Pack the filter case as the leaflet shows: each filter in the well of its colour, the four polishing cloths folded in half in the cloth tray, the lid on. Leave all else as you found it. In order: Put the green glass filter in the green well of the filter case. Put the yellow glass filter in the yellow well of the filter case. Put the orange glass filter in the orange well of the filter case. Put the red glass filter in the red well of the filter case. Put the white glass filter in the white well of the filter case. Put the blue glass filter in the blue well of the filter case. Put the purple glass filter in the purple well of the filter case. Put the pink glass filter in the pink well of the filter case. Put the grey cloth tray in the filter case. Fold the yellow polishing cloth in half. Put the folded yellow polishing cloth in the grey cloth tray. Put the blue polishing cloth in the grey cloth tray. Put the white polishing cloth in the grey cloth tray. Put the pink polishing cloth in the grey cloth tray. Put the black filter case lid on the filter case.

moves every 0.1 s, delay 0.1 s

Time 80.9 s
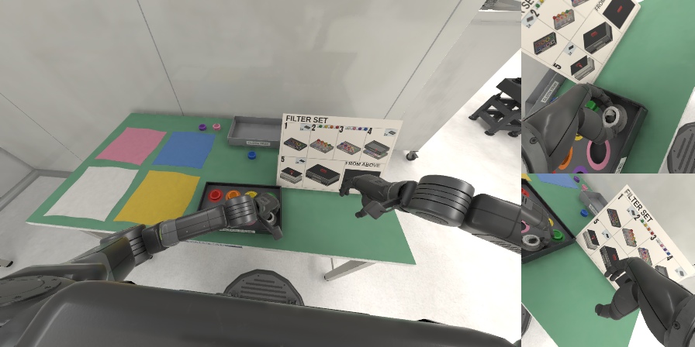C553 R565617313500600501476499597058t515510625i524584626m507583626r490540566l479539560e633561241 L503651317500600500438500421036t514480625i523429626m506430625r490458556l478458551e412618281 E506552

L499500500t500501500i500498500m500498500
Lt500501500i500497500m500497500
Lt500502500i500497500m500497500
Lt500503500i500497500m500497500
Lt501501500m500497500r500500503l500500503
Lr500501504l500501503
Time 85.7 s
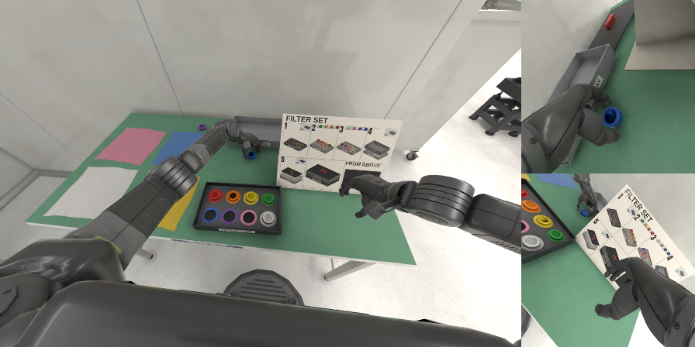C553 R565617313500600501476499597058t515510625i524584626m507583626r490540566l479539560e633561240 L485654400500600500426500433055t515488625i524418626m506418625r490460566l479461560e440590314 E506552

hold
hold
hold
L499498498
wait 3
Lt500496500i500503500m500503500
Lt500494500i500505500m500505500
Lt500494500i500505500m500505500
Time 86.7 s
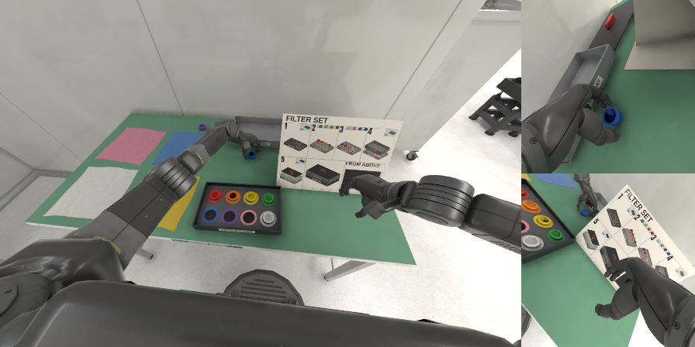C553 R565617313500600501476499597058t515510625i524584626m507583626r490540566l479539560e633561240 L485654399500600500426500433053t515487625i524419626m506418625r490460566l479461560e439591314 E506552

Lt500495500i500505500m500505500
Lt500496500i500506500m500505500
Lt500496500i500506500m500505500
Lt500496500i500503500m500505500
Lt500500499i500500499m500505500
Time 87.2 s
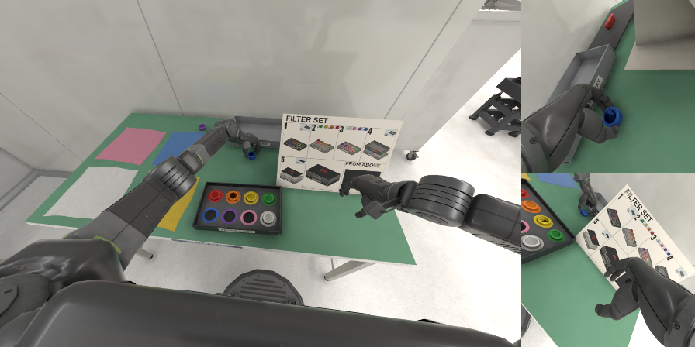C553 R565617313500600501476499597058t515510625i524584626m507583626r490540566l479539560e633561240 L485654399500600500426500433038t515480625i524428626m506427625r490460566l479461560e439591314 E506552

Lt500496499i500503499m500501499
Lt501490498i500506499m500502499r500500499l500499498
Lt501484497i499508499m500505498r500500497l500500497
Lt501484497i499508499m500506498l501500497
Lr500500497l501500497
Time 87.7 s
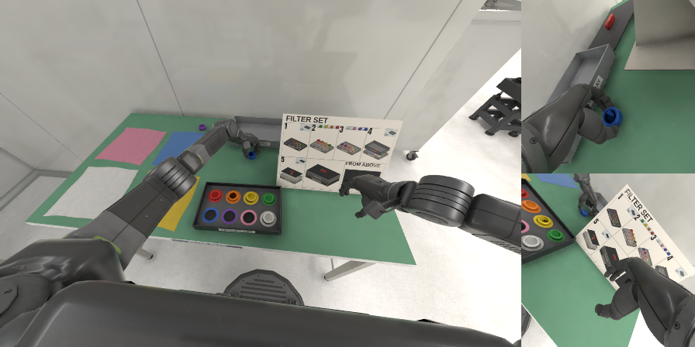C553 R565617313500600501476499597058t515510625i524584626m507583626r490540566l479539560e633561240 L485654399500600500426500433035t515479624i524428625m506428625r490460564l479461558e439591314 E506552

Li499509498m500506498r500500497
Ll500500498
Lr500500497l500500498
hold
Lt502485497r500499497l500499498
L499496500
L499492499
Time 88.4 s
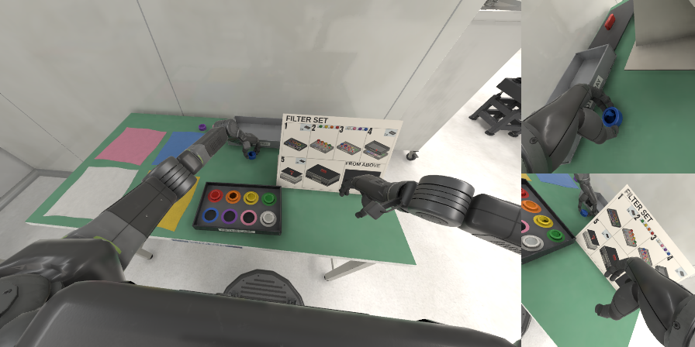C553 R565617313500600501476499597058t515510625i524584626m507583626r490540566l479539560e633561240 L485654399500600500426500433035t514479624i524429625m506429625r490460559l479461553e439591314 E506552

L499484499r500499499l500499499
L499476499
L497470497
L495468492r500499499l500499499
L489474481e465503493
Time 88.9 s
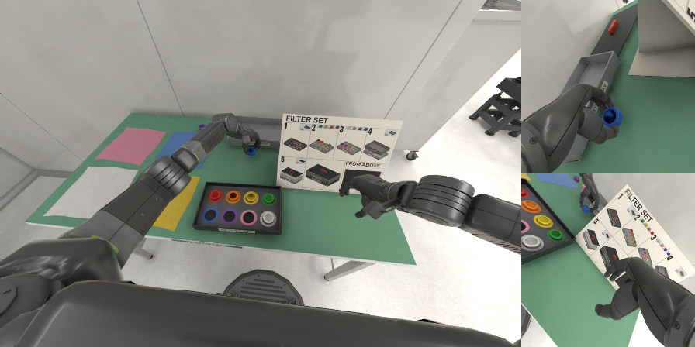C553 R564617312500600501476499597058t515510625i524584626m507583626r490540566l479539560e633561240 L485646399500600500426500433035t515479624i524429625m506429625r490459557l478459552e435590314 E506552

L484484469
L479494460500499500500
L478498455500498500500
L479498454499497499500
L480499455499497499500
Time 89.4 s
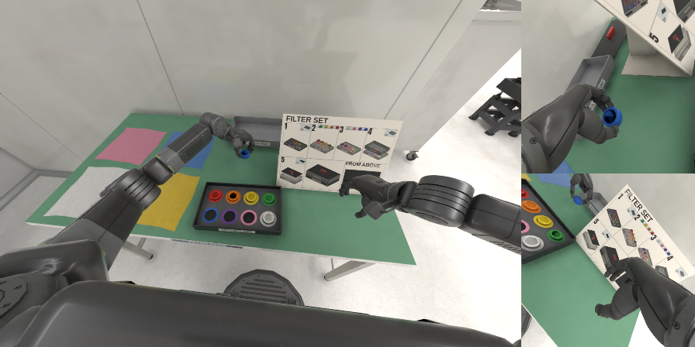C553 R565617312500600501476499597058t515510625i524584626m507583626r490540566l479539560e633561240 L478639384499600501427500432035t515479624i524429625m506429625r490458556l478458551e414595306 E506552

L479500456499497500500
L479500455500497500500
L479499455500497500500
L479500455500497500500
L479500455499497500500
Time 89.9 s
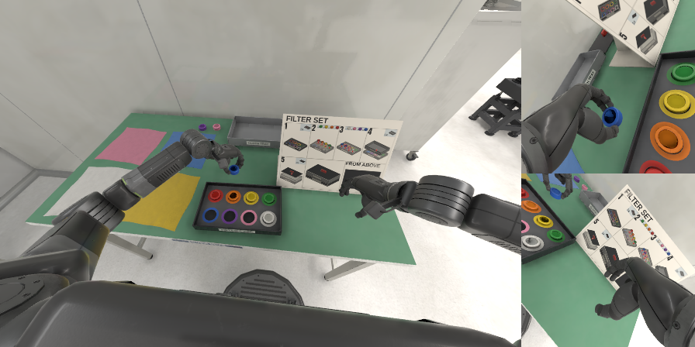C553 R565617313500600501476499597058t515510625i524584626m507583626r490540566l479539560e633561241 L468639362500600501430500428035t515479624i524429625m506429625r490458556l478458551e395598291 E506552

L480500456499497500500e467489469
L480500456499497500500
L479500456499497500500
L479500456500497500500
L479500456500497500500
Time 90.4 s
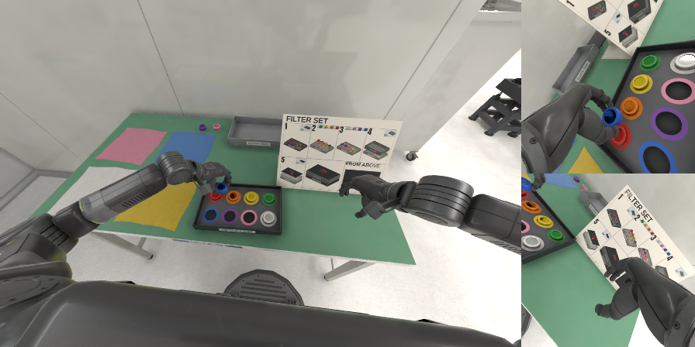C553 R565617313500600501476499597058t515510625i524584626m507583626r490540566l479539560e633561241 L458639340500600500435500424035t515479624i524429625m506429625r490458556l478458551e379593275 E506552

L482502460499497500500
L485505467499497500500
L489511477t503485497r499499500
L494517487
L497519495
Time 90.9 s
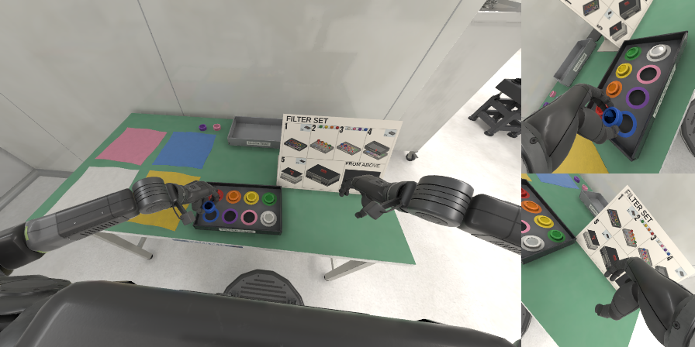C553 R565617313500600501476499597058t515510625i524584626m507583626r490540566l479539560e634561241 L449642322500600500438500421035t515479624i524429625m506429625r490458556l478458551e368583262 E506552

L499517499
L500510500
hold
L500501501
L500500501
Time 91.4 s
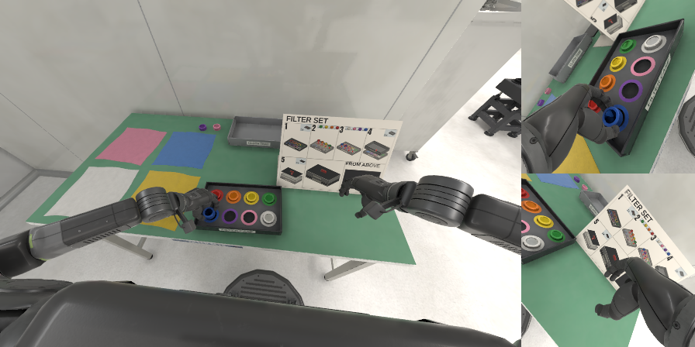C553 R565617313500600501476499597058t515510625i524584626m507583626r490540566l479539560e634561241 L449648320500600500438500421035t516479624i524429625m506429625r490457556l478458551e369585260 E506552

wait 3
L501499501
hold
hold
L500500501
Lt501485497m500505499
hold
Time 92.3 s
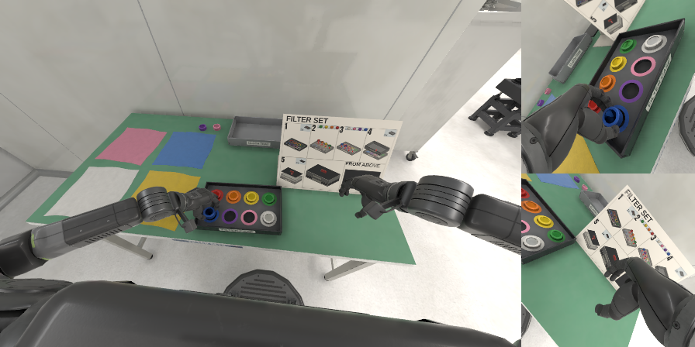C553 R565617313500600501476499597058t515510625i524584626m507583626r490540566l479539560e634561241 L449649321500600500438500421035t516479624i524429625m506429625r490457556l478458551e369585260 E506552

hold
L500502500
L501504500
L501506500
L500505501
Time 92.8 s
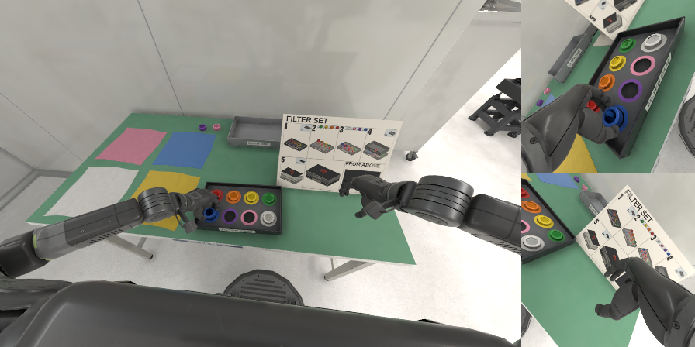C553 R565617313500600501476499597058t515510625i524584626m507583626r490540566l479539560e634561241 L449650321500600500438500421035t515479624i524429625m506429625r490457556l478458551e369586260 E506552

L500503501
hold
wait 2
Lt500493499i499505499m500503499
Lt500501500i500501500m500501500
Li500499500m500499500
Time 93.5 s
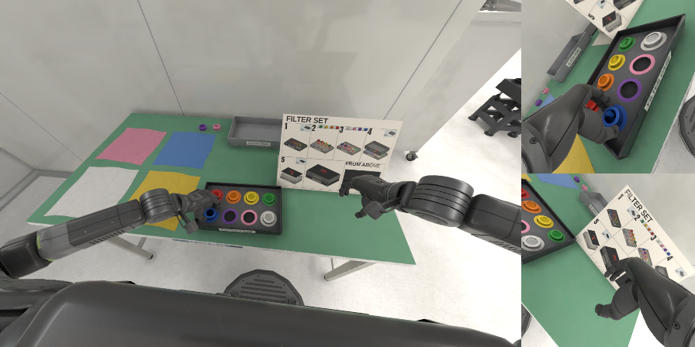C553 R565617313500600501476499597058t515510625i524584626m507583626r490540566l479539560e634561241 L449651321500600500438500421035t515479624i524429625m506429625r490457556l478458551e370587260 E506552

Lt500501500i500498500m500498500
Lt500501500i500497500m500497500
Lt500502500i500497500m500497500
Li500497500m500497500r500501502l500501501
Lt500501500r500503503l500502504
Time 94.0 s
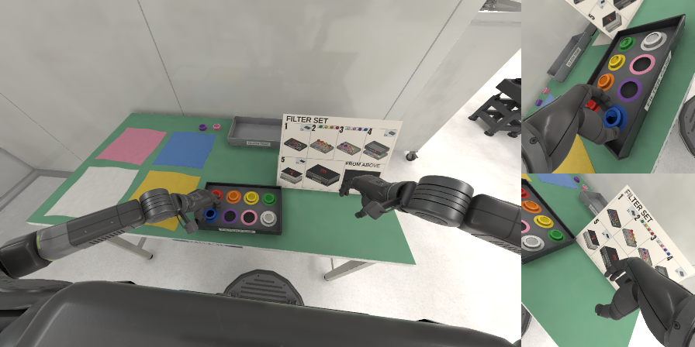C553 R565617313500600501476499597058t515510625i524584626m507583626r490540566l479539560e634561241 L449651321500600500438500421042t515482624i524425626m506425625r490457556l478458551e370587260 E506552

Lr500502506l501503504
Lr500501505l501501505
hold
Lr500500502l500500503
Lr500500502
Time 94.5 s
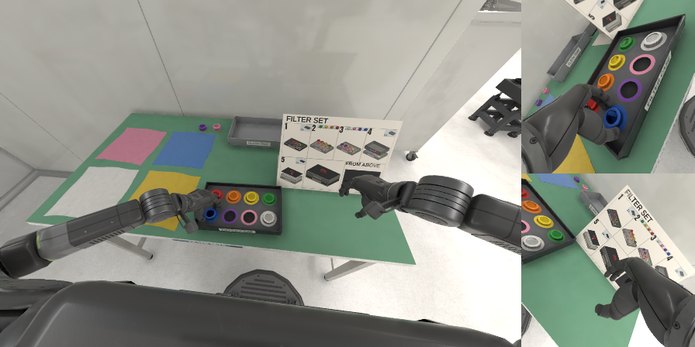C553 R565617313500600501476499597058t515510625i524584626m507583626r490540566l479539560e634561241 L449651321500600500438500421044t515483624i524424626m506424625r490460563l478461557e370587260 E506552

Lr500500502
R497499501 L500496500r500500502l501500501
R494499503 L500491500l501500501
R490498504500501500500 L500485501
R488497505499502500500 L500481501
R487497505 L500474501
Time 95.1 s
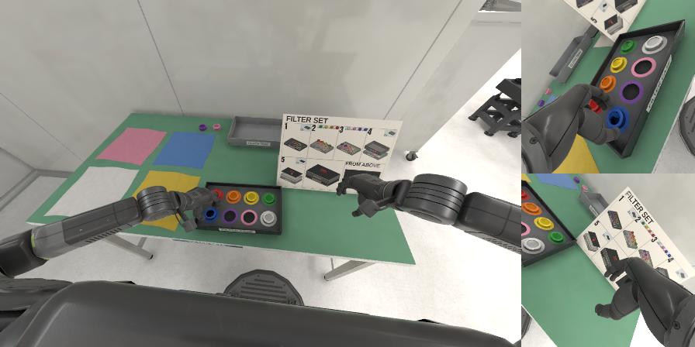C553 R562617314500600501477499597058t515510625i524584626m507583626r490540566l479539560e633562244 L449647321500600500438500421044t515483624i524424626m506424625r490460566l479461559e369585260 E506552

R486497506500502500500 L501469503500499500500t500502500i500498500m500497500
R486498506500502500500 L504468509500496500500t500507500i500493500m500493500
R486497505500502500500 L508471516500491500500
R487497506500502500500 L512474522500487500500
R486497506e493504520 L514475527500485500500
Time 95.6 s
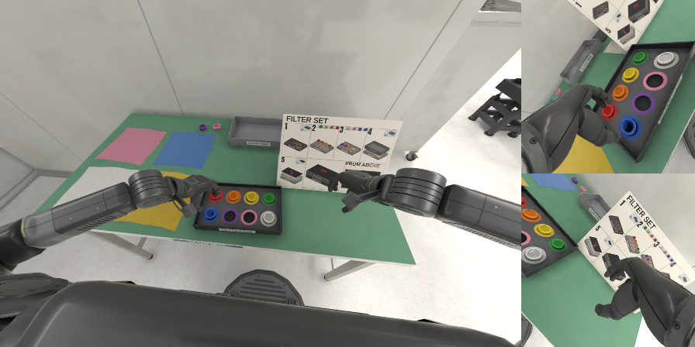C553 R555615316500600500480500598058t515510625i524584626m507583626r490540566l479539560e630567253 L451633325500600500445500417057t515489624i524417626m506417625r490460566l479461559e369583264 E506552

R486498506500502500500 L515475529500485500500
R486498505 L514476528500485500500
R486497505500502500500 L513479525500487500500
R487497505 L510483520500490500500
R489498504500501500500 L507488514500493500500
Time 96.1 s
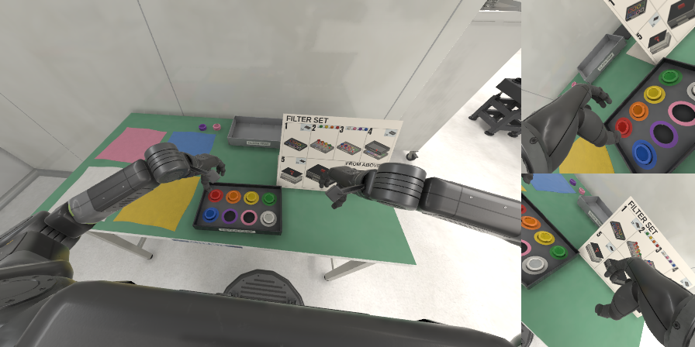C553 R548614319500600500483500599058t515510625i524584626m507583626r490540566l479539560e626569262 L458621338500600500467500406058t515490624i524417626m506417625r490460566l479461559e381594278 E506552

R492498502499501500500 L504492508500495500500
L502496503
R498499500
hold
hold
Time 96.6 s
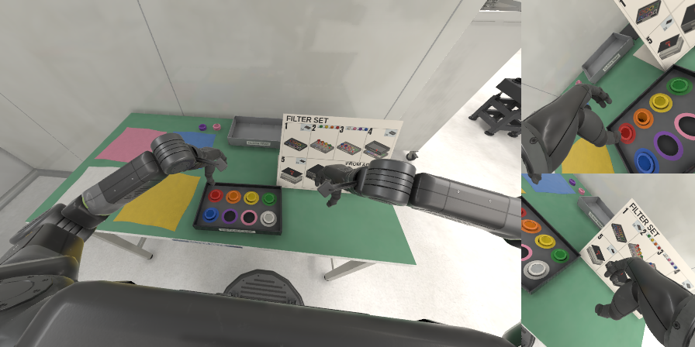C553 R545614320500600499484501599058t515510625i524584626m507583626r490540566l479539560e624570267 L459619341500600500472500404058t515490624i524417626m506417625r490460566l479461559e386596283 E506552

hold
L500499500
hold
R501499500
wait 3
B501502500
B504508500
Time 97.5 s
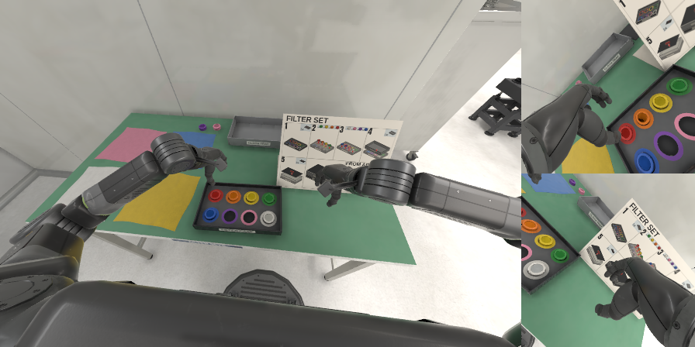C553 R545614320500600499484501599058t515510625i524584626m507583626r490540566l479539560e624571267 L459619342500600500472500404058t515490624i524417626m506417625r490460566l479461559e386596283 E506552

B508516500
B512525500
R496499502500500500500 L496501502 B517533500
B521542500
B524549500
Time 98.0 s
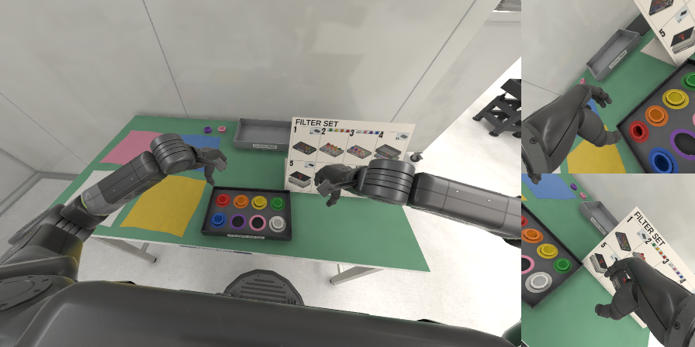C552 R545614320499600500484500599058t515510625i524584626m507583626r490540566l479539560e624571267 L459618342500600500472500404058t515490624i524417626m506417625r490460566l479461559e387596283 E506552

B526553500
B529557500
B531561500
B531563500
B532565500
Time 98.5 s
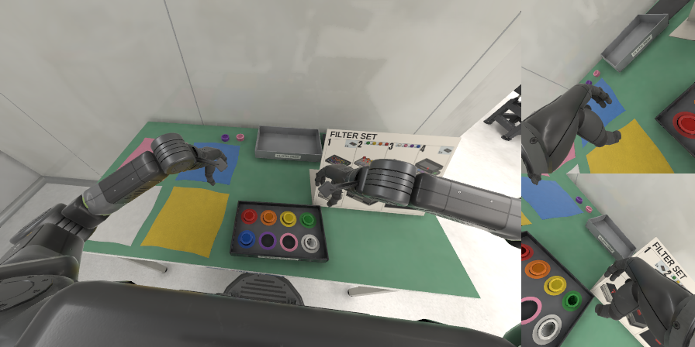C553 R546614320499600500484500599058t515510625i524584626m507583626r490540566l479539560e627570265 L459619342500600500472500404058t515490624i524417626m506417625r490460566l479461559e389596282 E506552

B532565500
B532564500
B530560500
B528557500
B525551500
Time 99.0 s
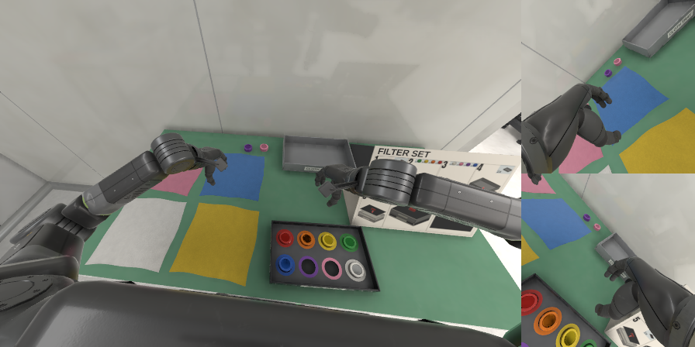C553 R546614320500600499484501599058t515510625i524584626m507583626r490540566l479539560e627570265 L460619341500600500472500404058t515490624i524417626m506417625r490460566l479461559e390596281 E506552

B523546500
B520539500
B515530500
B511523500
B507514500
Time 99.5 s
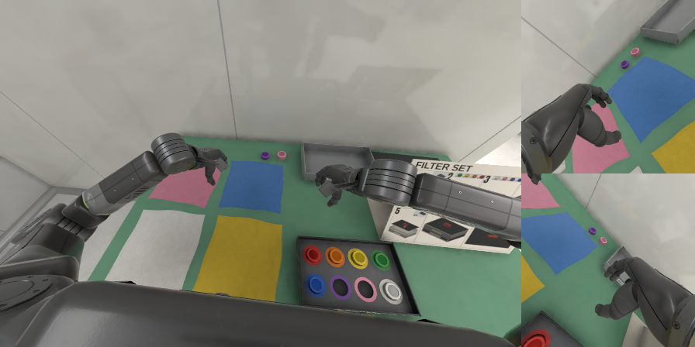C553 R546614320500600499484501599058t515510625i524584626m507583626r490540566l479539560e626570265 L460619341501600499472500404058t515490624i524417626m506417625r490460566l479461559e389596282 E506552

hold
hold
hold
hold
hold
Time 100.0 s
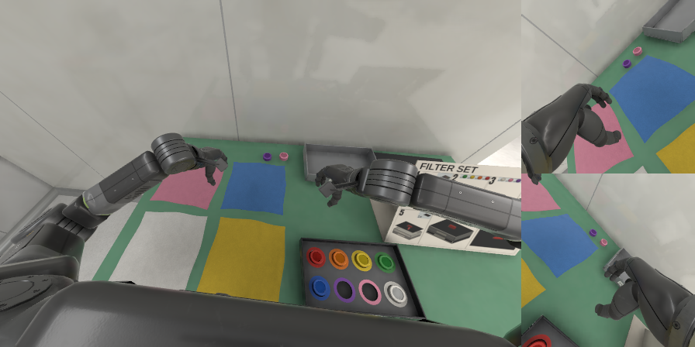C553 R546614320499600499484500599058t515510625i524584626m507583626r490540566l479539560e624570267 L460619341500600500472500404058t515490624i524417626m506417625r490460566l479461559e386596284 E506552

L499500501
L502501503
L506501507
L511503513
L516505520
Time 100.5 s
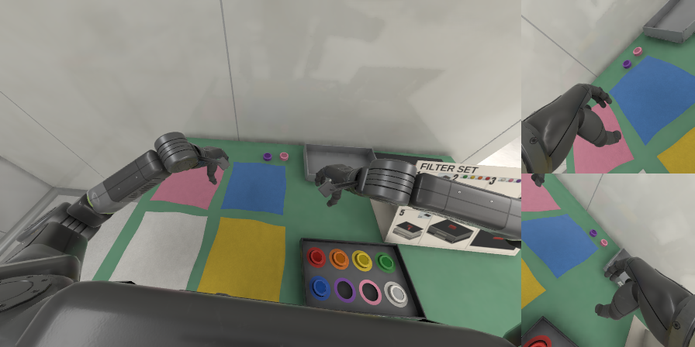C553 R546614320500600499484500599058t515510625i524584626m507583626r490540566l479539560e624570267 L461619343500600500472500404058t515490624i524417626m506417625r490460566l479461559e388596285 E506552

L522509527500501500500
L526510532
L527511534
L528510534
L528510534501501500500
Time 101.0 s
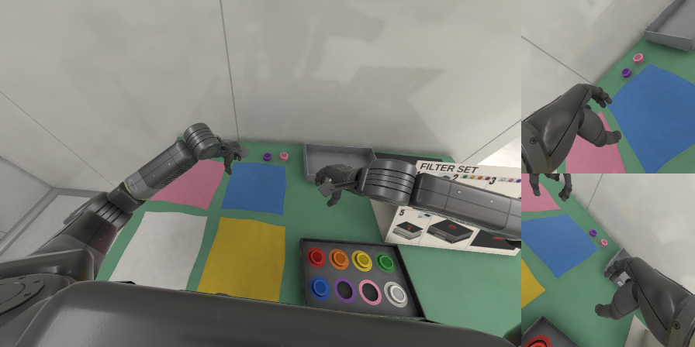C553 R546614320500600499484500599058t515510625i524584626m507583626r490540566l479539560e624570267 L473624358500600499471499404058t515490624i524417626m506417625r490460566l479461559e400600294 E506552

L528510535
L527511534
L527511534
L527511535
L527510535501501500500
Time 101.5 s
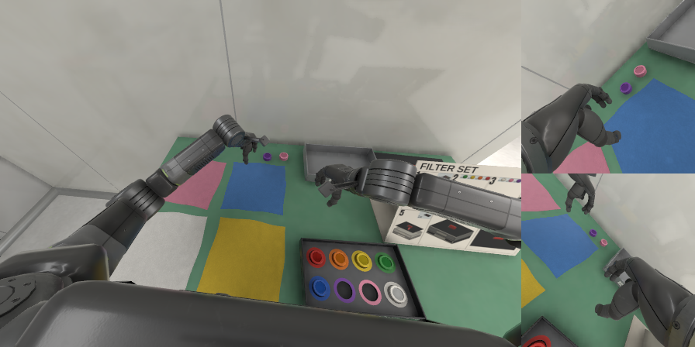C553 R546614320500600499484501599058t515510625i524584626m507583626r490540566l479539560e624570267 L487630375500600499470499404058t515490624i524417626m506417625r490460566l479461559e418600303 E506552

L527510534
L527511533
L525517531
L523521527501500499500
L516525519
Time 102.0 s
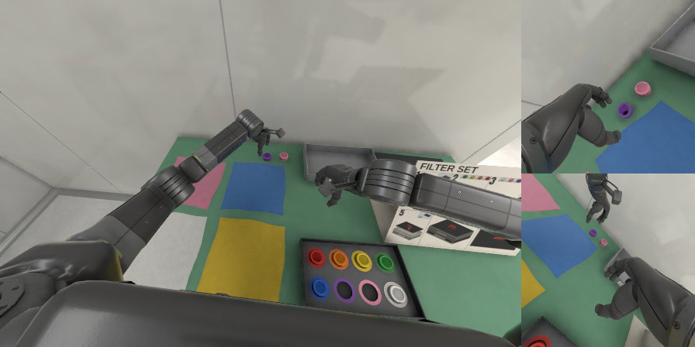C553 R545614320499600499484500599058t515510625i524584626m507583626r490540566l479539560e623570266 L500638392499600499469499405058t515490624i524417626m506417625r490460566l479461559e437596311 E506552

L509526510
L503523504
L501518501
L500515500
L499515500
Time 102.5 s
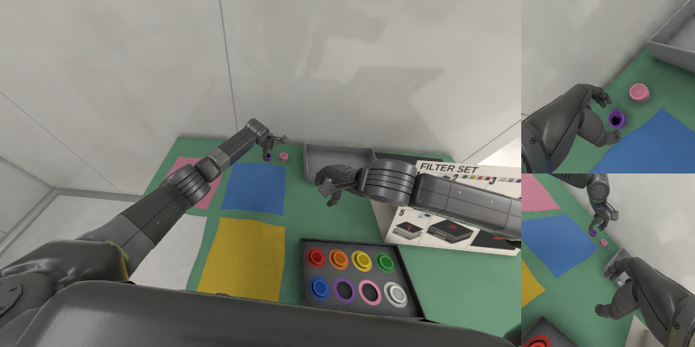C553 R545614320499600499484500599058t515510625i524584626m507583626r490540566l479539560e623570266 L504649397500600500469500405058t515490624i524417626m506417625r490460566l479461559e448594311 E506552

L499513499
L499510499
L500506499
L499502499
hold
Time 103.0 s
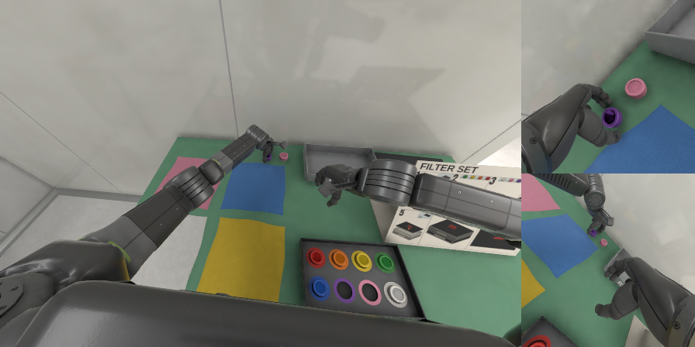C553 R545614320499600499484501599058t515510625i524584626m507583626r490540566l479539560e623570266 L504655397500600500469500405058t515490624i524417626m506417625r490460566l479461559e450595311 E506552

hold
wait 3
L498498498
hold
hold
hold
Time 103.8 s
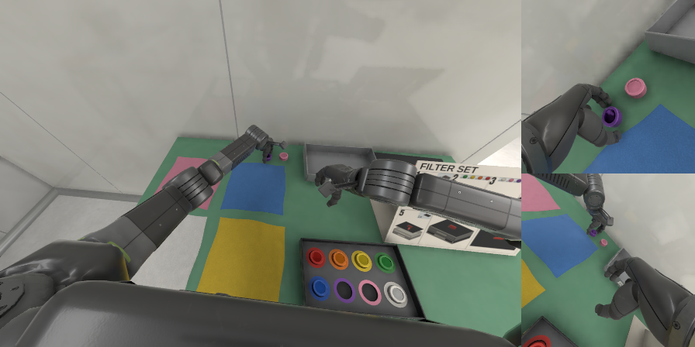C553 R545614320499600499484501599058t515510625i524584626m507583626r490540566l479539560e623570266 L504654397500600500469500405058t515490624i524417626m506417625r490460566l479461559e450596310 E506552

Lt500496500i499503500m500503500
Lt500493500i499505500m500505500
Li500505500m500505500
Lt500496500i500505500m500505500
Lt500496500i500505500m500505500
Lt500496500i500505500m500505500
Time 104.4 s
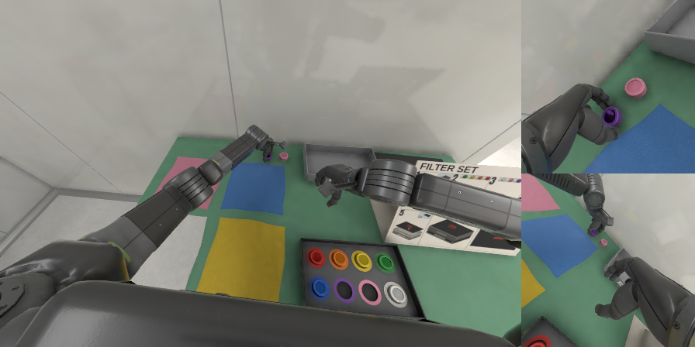C553 R545614320499600499484501599058t515510625i524584626m507583626r490540566l479539560e623570266 L504654397500600500469500405044t515483624i524423626m506424625r490460566l479461559e450596310 E506552

Lt500496500i500506500m500505500
Lt500496500i500506500m500505500
Lt500500499i500501500m501500500
Lt501494499i500502499m500502499
Lt501488498i499504499m500504499r500500497l500500498
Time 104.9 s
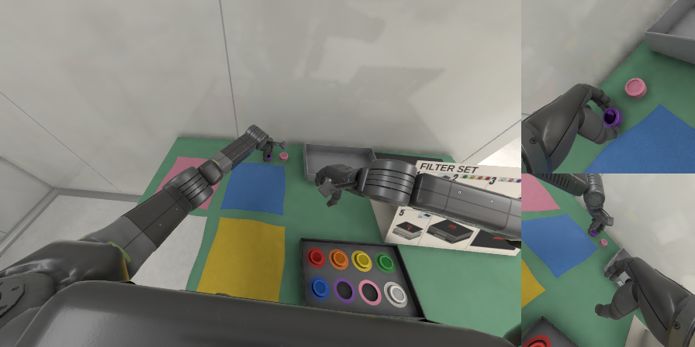C553 R545614320499600499484500599058t515510625i524584626m507583626r490540566l479539560e623570266 L504654397500600500469500405038t515481624i524428626m506428626r490460566l479461559e450596310 E506552

Lt501484497i499507498m500507498l501500497
Lt501486497r500500497
Lt501486497i499508498r500500497l501499497
Lm500507498
Lr500500497l500500498
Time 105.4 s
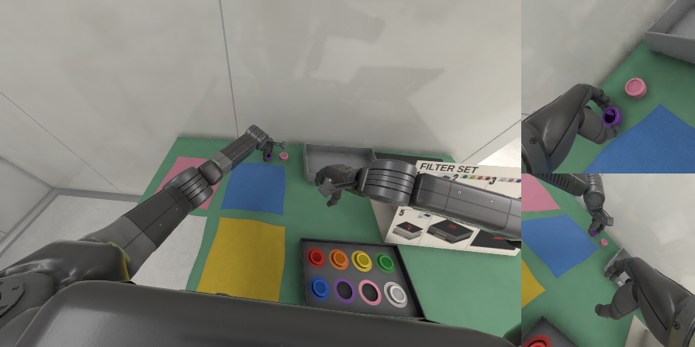C553 R545614320499600499484500599058t515510625i524584626m507583626r490540566l479539560e623570266 L504654396500600500469500405035t515479624i524429625m506428625r490460561l479460555e450596310 E506552

Lr500499497l500500498
hold
L499496499r500499497l500499498
L499492499
L499485499
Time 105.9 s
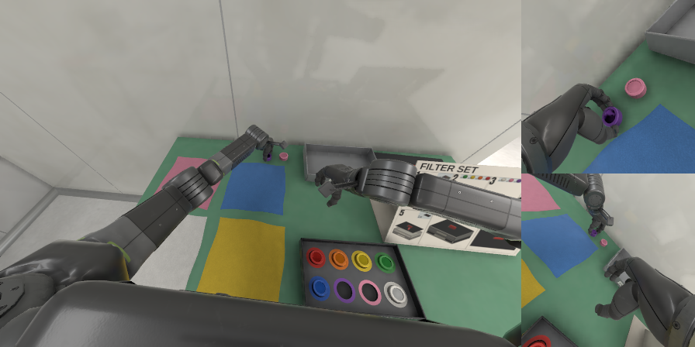C553 R545614320499600499484501599058t515510625i524584626m507583626r490540566l479539560e623570266 L504654396500600500469500405035t515479624i524429625m506428625r490459557l478460552e450596310 E506552

L499477499r500499499l500499499e492493505
L497471497
L495469494500501500500
L490471487
L482476477500503500500
